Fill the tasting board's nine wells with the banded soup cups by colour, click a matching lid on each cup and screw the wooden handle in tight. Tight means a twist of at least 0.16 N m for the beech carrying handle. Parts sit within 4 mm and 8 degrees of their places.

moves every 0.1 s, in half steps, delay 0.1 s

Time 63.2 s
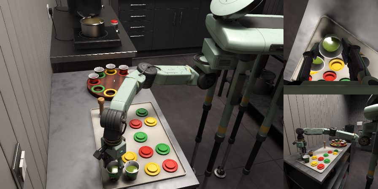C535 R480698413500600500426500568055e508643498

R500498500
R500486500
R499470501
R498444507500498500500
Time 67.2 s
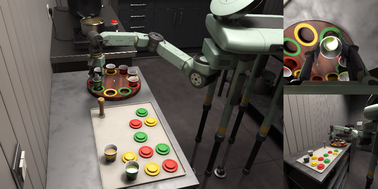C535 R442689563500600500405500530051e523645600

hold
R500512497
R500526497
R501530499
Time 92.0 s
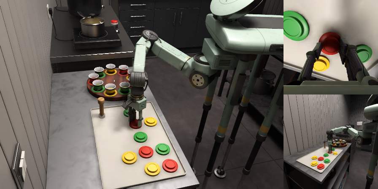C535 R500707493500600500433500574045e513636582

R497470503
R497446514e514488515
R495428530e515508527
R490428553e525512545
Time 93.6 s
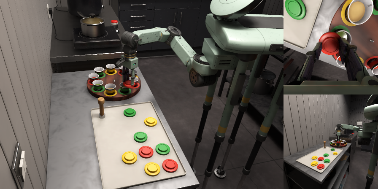C535 R488684557500600499433501574045e552641619

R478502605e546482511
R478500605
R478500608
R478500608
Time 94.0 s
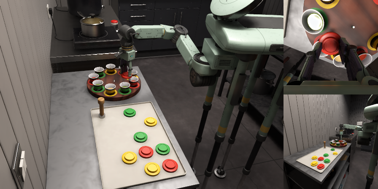C535 R483685581500600499433501574045e562640622

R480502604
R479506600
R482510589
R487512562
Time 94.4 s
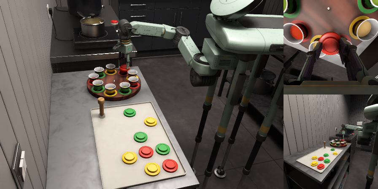C535 R479685604500600499433501574045e565643624

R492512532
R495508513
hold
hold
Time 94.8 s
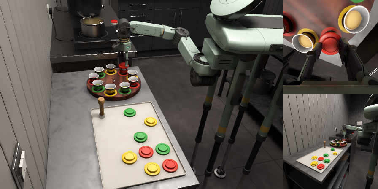C535 R477687613500600500433500574045e565644624

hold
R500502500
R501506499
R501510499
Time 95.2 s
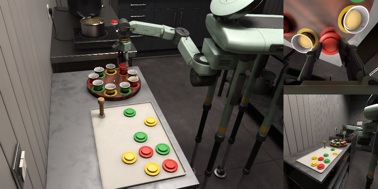C535 R477688613500600500433500574045e565644624

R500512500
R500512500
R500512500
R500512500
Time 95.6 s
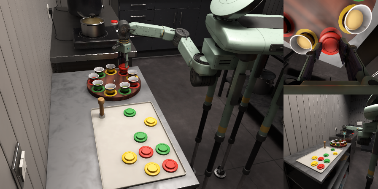C535 R477690613500600500433500574045e565646624

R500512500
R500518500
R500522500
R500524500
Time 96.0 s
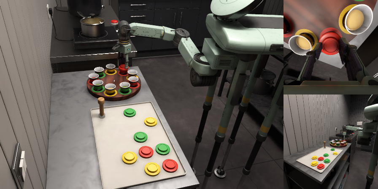C535 R477691613499600500433499574045e565646624

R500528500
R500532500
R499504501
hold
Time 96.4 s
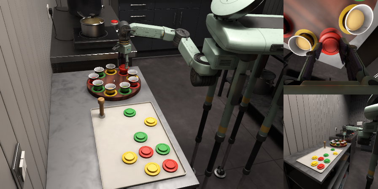C535 R477691613499600500433499574045e565646625

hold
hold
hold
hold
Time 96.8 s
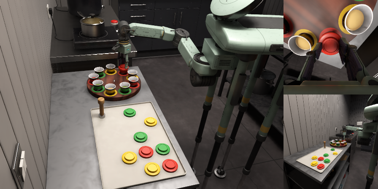C535 R477691613500600500433500574045e565646624

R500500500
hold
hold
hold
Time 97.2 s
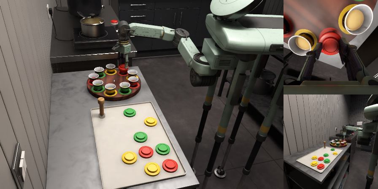C535 R477691613500600500433500574045e565646624

R500500500500500500512
hold
hold
hold
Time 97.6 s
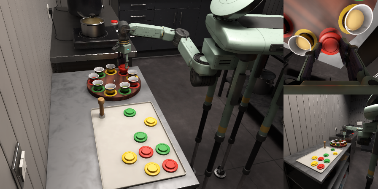C535 R477691613500600500433500574052e565646624

hold
R500492500
R500478497
R503460483
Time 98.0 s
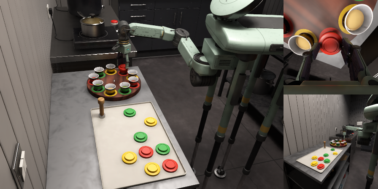C535 R477690613500600500433500574057e565646624

R507446463500498500500
R510448435
R513466408500498500500
R516486394
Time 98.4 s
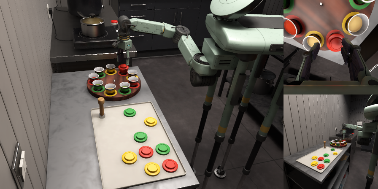C535 R478680605500600500432500573057e565640623

R516502389499496499500
R515512393
R515518393499498499500
R516520392499498499500
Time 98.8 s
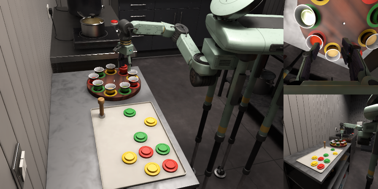C535 R482680582500600500431500572057e561637621

R518520390
R518520390500498500500
R518520390500496500500
R516518392497496500500
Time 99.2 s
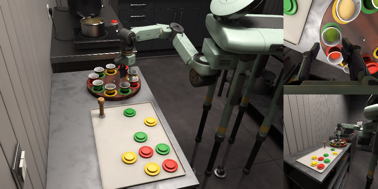C535 R485684558500600501430499571057e552635617

R515520393
R516526394497498500500
R516532394500496500500
R513540408
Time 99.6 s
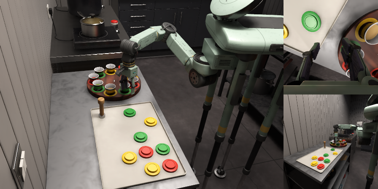C535 R489689534500600500428500569057e539633609

R512552420
R507550444497498500500
R504538472
R502522493
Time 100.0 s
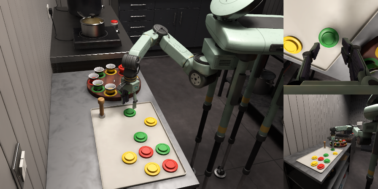C535 R491699517500600501427500568057e527634599

R500508500
hold
hold
R500510500
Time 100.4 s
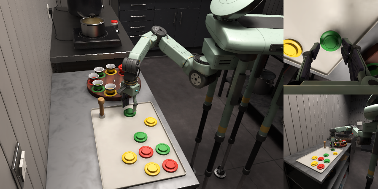C535 R491702516500600500427500568057e526635599

R500520500500498500500
R500522500
R500522500
R500512500
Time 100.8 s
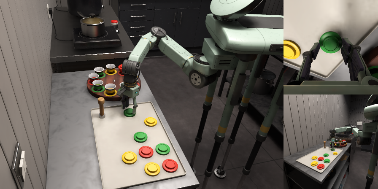C535 R491705516500600500426500567057e526636599

R500504500
hold
R500500500500500500482
hold
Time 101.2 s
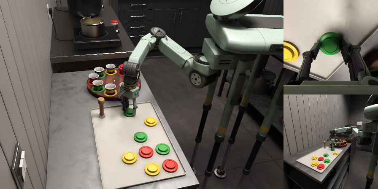C535 R491707516500600500426500567057e525637599

hold
hold
hold
hold
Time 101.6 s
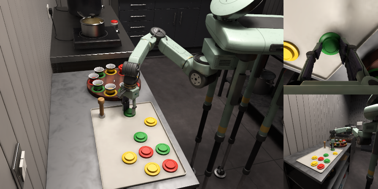C535 R491707516500600500426500567045e525637599

R500494500
R500484500
R498466510
R495448524
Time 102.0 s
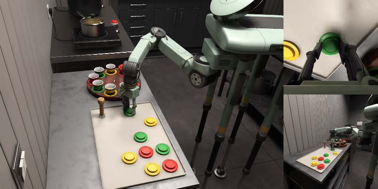C535 R491705516500600500426500567045e526636599

R492440544
R485444566
R480454581
R480466590
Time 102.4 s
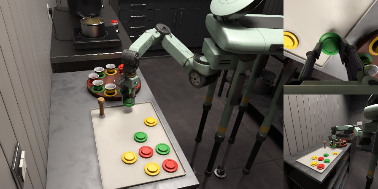C535 R489693525500600500426500567045e533633604

R482478591
R480484593
R480488590
R482492583
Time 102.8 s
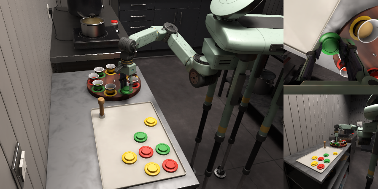C535 R485687545500600499426501567045e545634613

R485500563
R492508535
R497508517
hold
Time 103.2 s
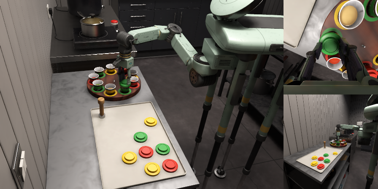C535 R482687559500600499426501567045e551637617

R500502500
hold
hold
R501502499
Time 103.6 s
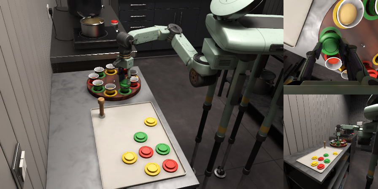C535 R482688560500600500426500567045e551637617

R500506497
R499510499
R500512500
R500512500
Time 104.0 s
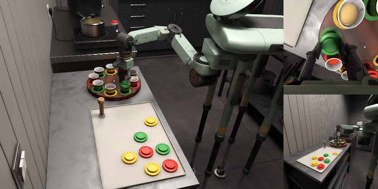C535 R482689560500600500426500567045e551637617

R500510500
R500510500
R500512500
R500518500
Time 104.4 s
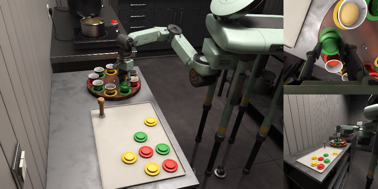C535 R482690559500600500426500567045e551638617

R500520500
R500524500
R500528500
R497502500500500500500
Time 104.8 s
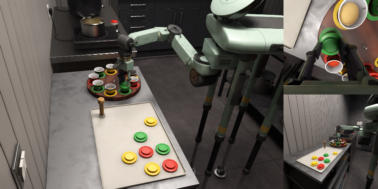C535 R482691559499600500426500567045e551638617

R499502501
hold
hold
hold
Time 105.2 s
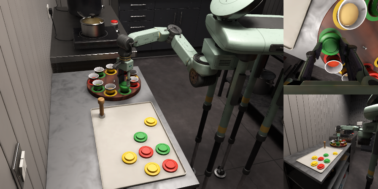C535 R482691559499600500426499567045e551638617

hold
R500500500500500500500
hold
hold
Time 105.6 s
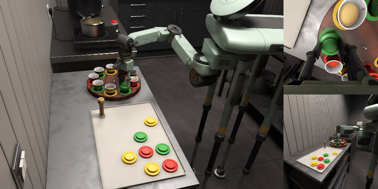C535 R482691560499600500426499567045e551638617

hold
R500500500500500500512
hold
hold
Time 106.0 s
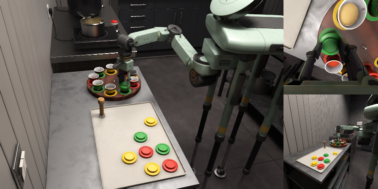C535 R482691559499600500426499567047e551638617

hold
hold
R500492500
R503480500
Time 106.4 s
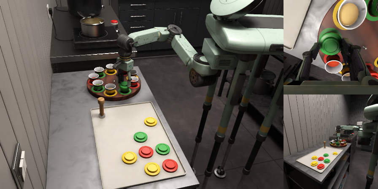C535 R482691559499600500426499567057e551638618

R507470490
R512466475500502497500
R521474447
R532488423500500500500
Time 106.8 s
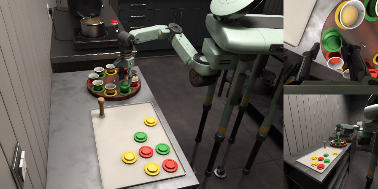C535 R483685557500600500426500568057e551635616

R538500409
R543508402
R544514401e444510470
R541514404e436520467
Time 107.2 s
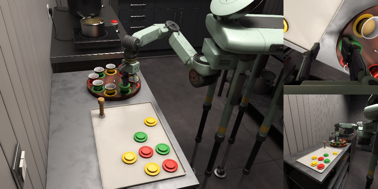C535 R491684538499600500426499568057e544630611

R541514401
R544512401e439494447
R543512402e430514443
R541514404e431512436
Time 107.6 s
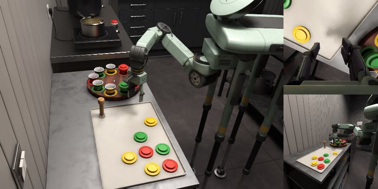C535 R501687516499600501426499568057e531631601

R541514404e441494426
R543512402e436508417
R541512404e436518412
R541514404e446506405
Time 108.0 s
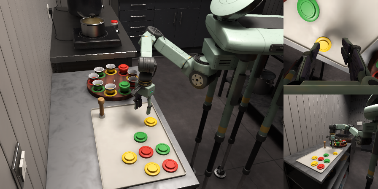C535 R510690495499600501426499568057e516633585

R541512404
R543512402e464498397
R543512402e461522391
R541514401e469522389
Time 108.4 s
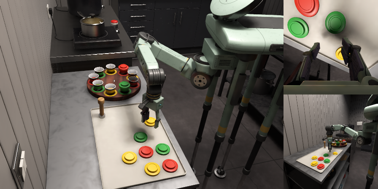C535 R519693474500600501426499568057e506633563

R541514404e485506391
R541512404
R543512402
R543514402
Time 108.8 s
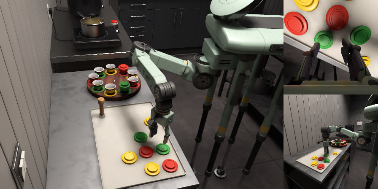C535 R528696452500600501426499568057e501635538

R538514409
R532516420
R523518443
R512518472
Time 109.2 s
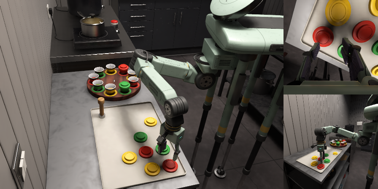C535 R537699432500600501426499568057e504636516

R505512490
R500506497
hold
hold
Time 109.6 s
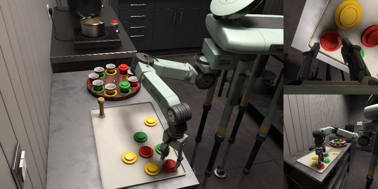C535 R539702428500600500426500568057e505637512

R499508501
R499518501
R499522501
R499518501
